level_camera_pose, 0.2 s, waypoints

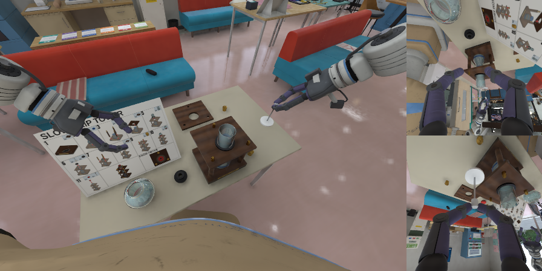R 242 314 354, -48 82 31, -53 1 -85, 7, tips 0 -11 145, 0 12 146. L -227 335 234, 57 82 6, -10 0 100, 40, tips 0 28 146, 0 -28 147. Base. Head 4 54. Camera 635, 0 81 58, 100 0 0
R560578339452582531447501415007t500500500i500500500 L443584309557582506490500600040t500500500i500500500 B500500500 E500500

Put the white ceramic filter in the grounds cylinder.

R537563329449582526454500411000t500520490i500470483 L443584309557582506489500599040 B500500499 E498496
